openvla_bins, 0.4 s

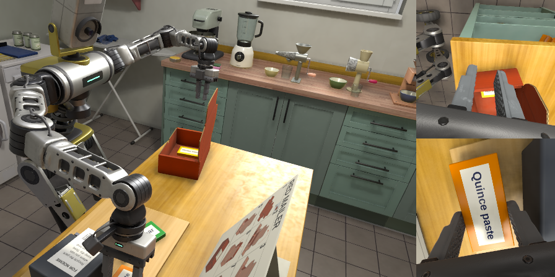R -181 302 653, -17 95 25, -94 -23 26, 54. L -29 -178 1330, -13 93 34, 86 28 -43, 24. Base. Camera 648, 10 -88 -47

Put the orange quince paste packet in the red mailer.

137 80 131 130 104 116 122 128 128 128 128 128 128 55 128 128 128
